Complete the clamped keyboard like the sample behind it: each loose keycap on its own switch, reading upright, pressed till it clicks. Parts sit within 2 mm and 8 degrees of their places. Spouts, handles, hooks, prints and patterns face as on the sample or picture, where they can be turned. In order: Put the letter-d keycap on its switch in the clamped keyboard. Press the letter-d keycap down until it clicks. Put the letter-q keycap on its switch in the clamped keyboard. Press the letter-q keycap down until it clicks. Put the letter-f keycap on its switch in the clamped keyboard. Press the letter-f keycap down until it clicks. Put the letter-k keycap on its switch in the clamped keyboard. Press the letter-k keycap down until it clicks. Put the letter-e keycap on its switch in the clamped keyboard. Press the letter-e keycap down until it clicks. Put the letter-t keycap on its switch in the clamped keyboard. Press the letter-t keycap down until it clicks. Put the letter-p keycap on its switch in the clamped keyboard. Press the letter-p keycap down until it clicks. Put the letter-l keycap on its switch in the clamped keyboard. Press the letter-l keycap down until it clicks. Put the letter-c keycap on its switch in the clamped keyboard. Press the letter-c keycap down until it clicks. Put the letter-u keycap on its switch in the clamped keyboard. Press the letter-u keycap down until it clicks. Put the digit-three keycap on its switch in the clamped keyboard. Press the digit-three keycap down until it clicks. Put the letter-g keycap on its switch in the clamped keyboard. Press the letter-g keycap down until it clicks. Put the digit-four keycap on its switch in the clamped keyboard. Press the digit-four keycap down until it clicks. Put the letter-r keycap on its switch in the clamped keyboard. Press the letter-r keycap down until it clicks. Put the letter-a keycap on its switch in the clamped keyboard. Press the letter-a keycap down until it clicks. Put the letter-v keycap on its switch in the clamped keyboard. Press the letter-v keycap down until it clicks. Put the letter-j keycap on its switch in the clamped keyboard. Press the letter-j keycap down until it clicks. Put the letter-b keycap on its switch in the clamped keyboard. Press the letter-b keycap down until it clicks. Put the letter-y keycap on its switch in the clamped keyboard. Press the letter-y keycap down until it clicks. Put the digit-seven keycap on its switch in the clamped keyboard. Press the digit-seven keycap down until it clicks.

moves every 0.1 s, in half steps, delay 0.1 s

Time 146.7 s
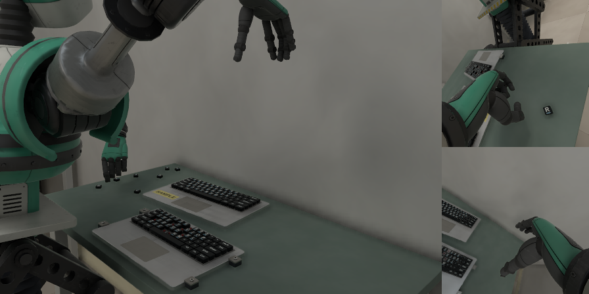C515 R520512472500600500573500569096t515488623i521606624m504606625r487607622l472604602e487485374 L412617566499600500497500600017t517476607i517431608m506457574r490460566l479461560e343542562

L450540547497518499500e505504502
L471538528498510501500
L489528514
L497516504501502502500
hold
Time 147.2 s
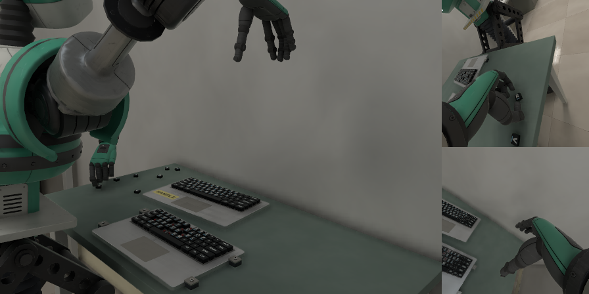C515 R520512472500600500573500569096t515488623i521606624m504606625r487607622l472604602e487486374 L404625573499600498506502600017t517476607i517431608m506457574r490460566l479461560e345544562

hold
hold
L500504496t500497499i500503500
L499508494t500495499i500505500
L500508496
Li501505500
